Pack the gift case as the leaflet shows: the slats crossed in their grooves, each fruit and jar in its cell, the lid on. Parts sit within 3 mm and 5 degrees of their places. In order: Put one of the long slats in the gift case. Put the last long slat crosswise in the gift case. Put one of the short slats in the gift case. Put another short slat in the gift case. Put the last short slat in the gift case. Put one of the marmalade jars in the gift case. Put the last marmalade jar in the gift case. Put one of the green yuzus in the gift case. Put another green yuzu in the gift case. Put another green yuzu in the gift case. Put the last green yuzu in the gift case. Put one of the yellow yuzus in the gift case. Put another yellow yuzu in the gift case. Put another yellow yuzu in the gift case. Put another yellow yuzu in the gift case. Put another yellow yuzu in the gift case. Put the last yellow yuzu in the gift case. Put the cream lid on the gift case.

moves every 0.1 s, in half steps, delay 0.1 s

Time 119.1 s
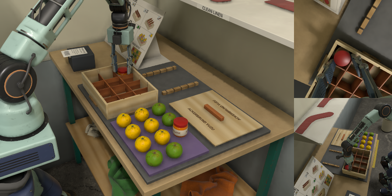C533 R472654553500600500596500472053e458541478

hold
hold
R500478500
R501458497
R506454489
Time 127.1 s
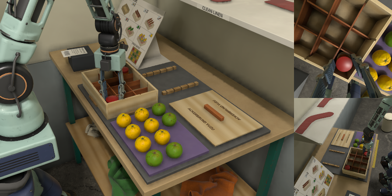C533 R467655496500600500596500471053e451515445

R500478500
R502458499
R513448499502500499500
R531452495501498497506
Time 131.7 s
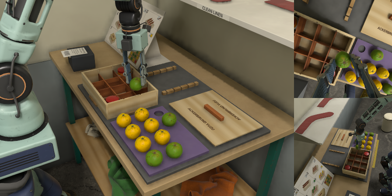C533 R487638502507600498591493458048e451514442

R402486559503520505500
R402490559503520505500
R405498557503518505500
R410510553503516505500e492510530
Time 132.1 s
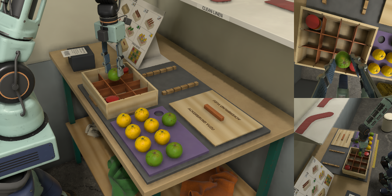C533 R465636515503600499583497445048e444513447

R429530542503512505500
R450548530502510504500
R473550517502506504500
R488542508501502502500
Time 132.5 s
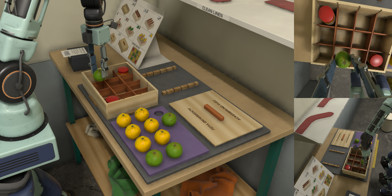C533 R451643523501600499578499437048e443516456

R498524501
hold
hold
hold
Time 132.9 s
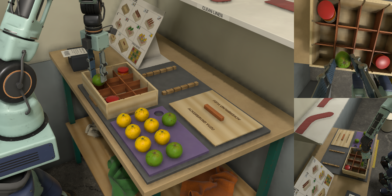C533 R450648524500600500578500437048e445519459

R502516499
R501532497
R499534498
R500526500500500500507
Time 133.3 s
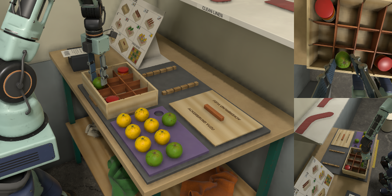C533 R450652523500600500578500437048e446520461

R500516500
hold
hold
R500498500500500500477
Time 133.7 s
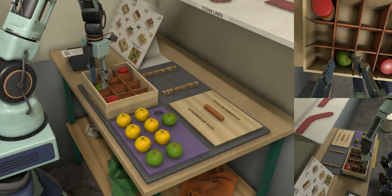C533 R450655523500600500578500437055e447522463

hold
R500500500
hold
hold
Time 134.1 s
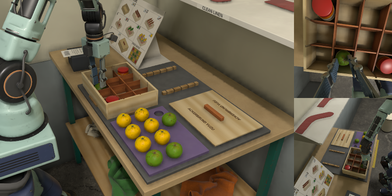C533 R451655523500600500578500437032e447522463

hold
hold
hold
R500484500500500500504
R506468495502498499505
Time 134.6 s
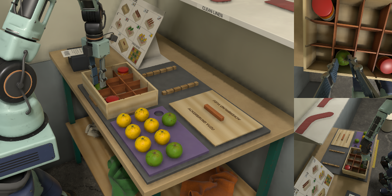C533 R450654523500600500578500437032e447522463

R526462481501496497500
R549466464498492496506
R569470450498490496500
R584472439498488496510
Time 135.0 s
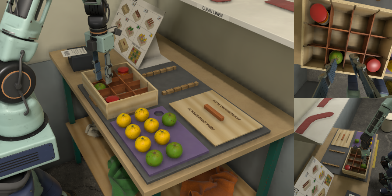C533 R460646516503600500581498442043e446516453

R590476434496486497500
R592480433496484497514
R594484432496484497500
R593490430496484495505
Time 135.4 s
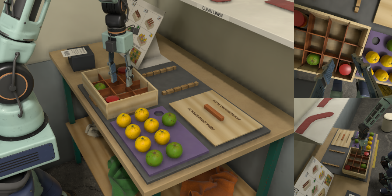C533 R478642503504600499587496450062e448514445

R593498430497482495500
R592506433498484496500
R593512430496486497500e537512470
R590516432496486495500e540514472
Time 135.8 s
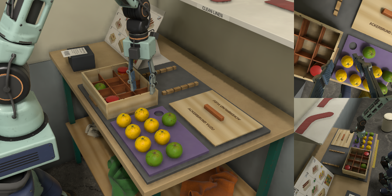C533 R498642488506600498592493461063e453514437

R585522436497486495500
R579526441497488495500
R558528455498490496500
R533526476498492496500
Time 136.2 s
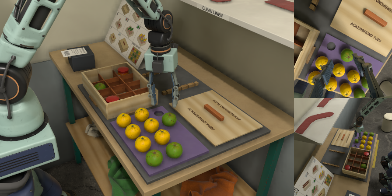C533 R516647474509600497595490471063e462518432

R514516491
hold
hold
hold
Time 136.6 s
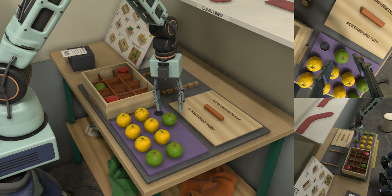C533 R519649472510599496596489473063e465520431

R500500500
R500506500
R499518498
R500528500
R500532500
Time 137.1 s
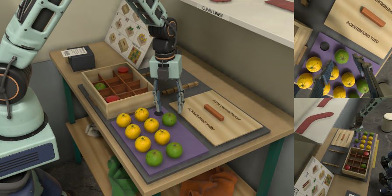C533 R519651472511599496596489473063e466521432

R500530500
R498526501
R498518501
R500508500
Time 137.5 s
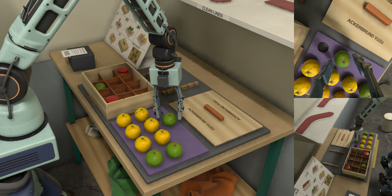C533 R519658472510599496596489473063e469523434

hold
hold
R500500500500500500482
hold
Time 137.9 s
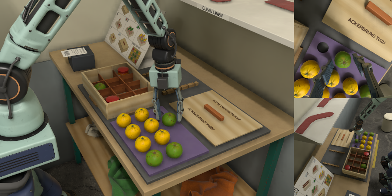C533 R519659472511599496596489473063e469524434

hold
hold
hold
hold
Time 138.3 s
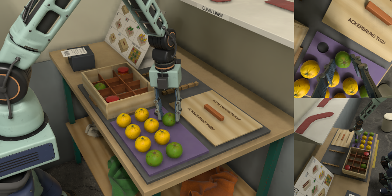C533 R519659472511599496596489473048e469524434

hold
hold
R498482501500502500500
R494464507500504500500
R483450530499510503500
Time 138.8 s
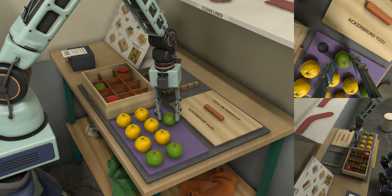C533 R518656473510599496595489472048e467522433

R469444556498516505500
R457446578497518504500
R447452589497518504500
R444462597496518502500
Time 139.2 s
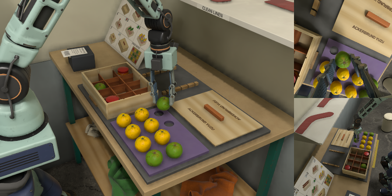C533 R511645486508600494592491462048e461519440

R443472600498520501500
R441486600503520501500
R443500600508518503500e500516542
R444516597510516507500e508524540
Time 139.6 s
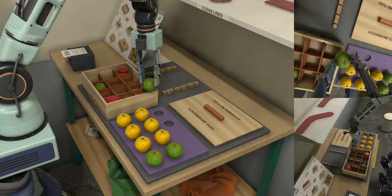C533 R500640505506600492586491450048e458520448

R450528587512516507500e510526540
R464534561510514507500e510524531
R481532531506512504500e511518519
R494520511
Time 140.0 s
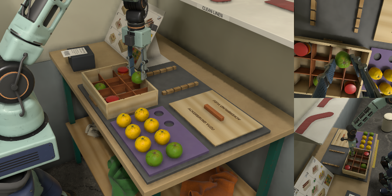C533 R489645523501600498580498440048e460526457

R499506503503502501500
hold
hold
R498516501
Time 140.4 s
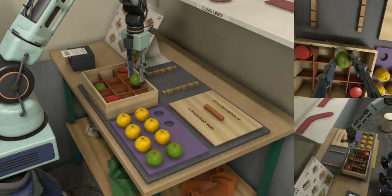C533 R488647524500600500578500437048e461527458

R498532501
R498536501
R500528500500500500507
R500516500
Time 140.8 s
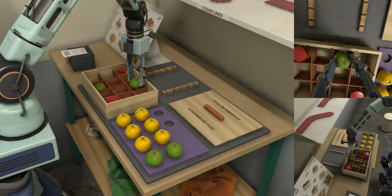C533 R488654525500600500578500437048e463530461

hold
hold
R500500500500500500477
hold
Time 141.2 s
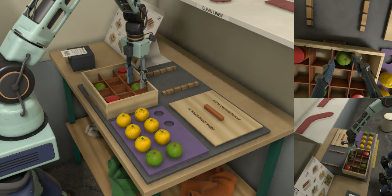C533 R488655525500600500578500437055e463530461

hold
hold
hold
hold
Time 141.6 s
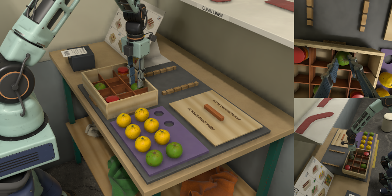C533 R488655525500600500578500437032e463530461

hold
hold
hold
R499484498500500500504
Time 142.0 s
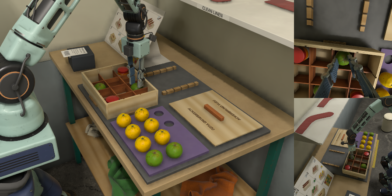C533 R488655525500600500578500437032e463530461

R503468492
R511462471497496499500
R520466444497492499505
R528468418497490499500
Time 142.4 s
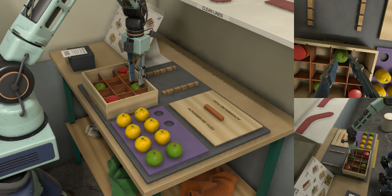C533 R489649522500600499578499438036e461527458

R534470398496490500508
R537474395494488501500
R537480395495486498511
R538482392495486498500
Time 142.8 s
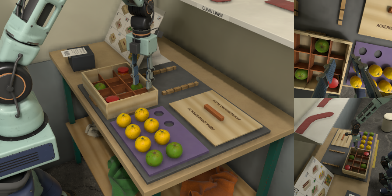C533 R497642499501600497584497446051e458518441

R539484389497486499508
R539492394499484498500
R539500394498484496500
R539506394498486496500
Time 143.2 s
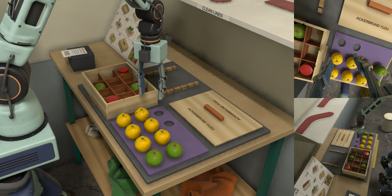C533 R505640475503600496590495456063e454513430

R540510391500486496500
R540514391500488496500
R539518394497490495500
R537522399497488495500
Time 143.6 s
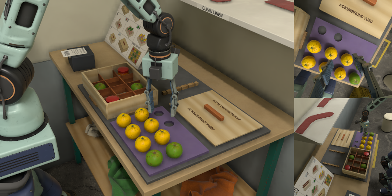C533 R513642454506600497593493464063e454512422

R534526407497488495500e516510459
R525528431498492496500
R513526461499494498500
R506514484
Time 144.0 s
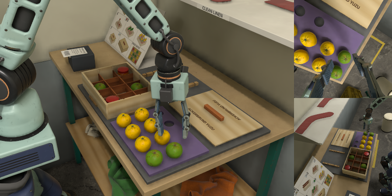C533 R520648434510600497595490471063e457514414

R502504495499498498500
hold
hold
R499512503
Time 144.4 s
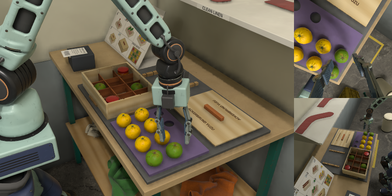C533 R521650432511599497596489474063e458515413

R499524503
R501530502
R500530500
R500528500
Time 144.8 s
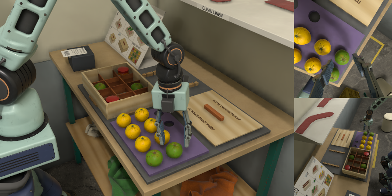C533 R521654432510599497596489474063e461517414

R500524500
R500514500
hold
hold
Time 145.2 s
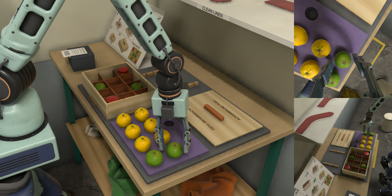C533 R521659432511599497596489474063e465519414

R500500500500500500482
hold
hold
hold
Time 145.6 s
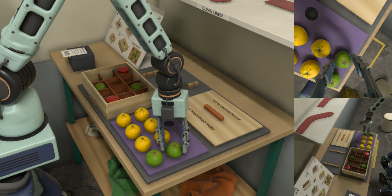C533 R521659432511599497596489474051e465519414

hold
hold
hold
hold
R501480502
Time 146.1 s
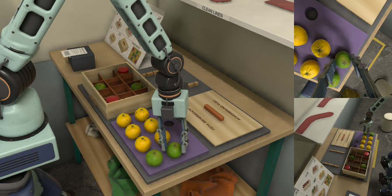C533 R521659432511599497596489474048e465519414

R496460506
R484444527497500499500
R471440551
R457444578496502497500
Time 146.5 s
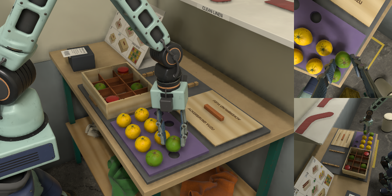C533 R518650436511599496596488474048e456514417

R448456593495502498500
R445468601
R444476601
R442480602
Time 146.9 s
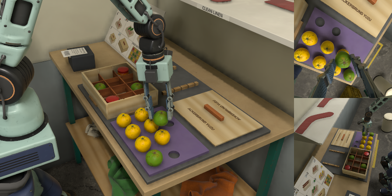C533 R509641454512599493595486473048e448510424

R441486605503500501500
R443494604504500505500
R443498604505500506500
R442504607507500506500
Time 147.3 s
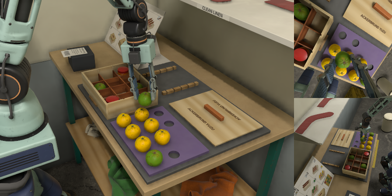C533 R496638476512599494595487473048e445510432

R443508606507500506500e522516534
R442510602506500508500
R442512602506500508500
R441516605505500506500
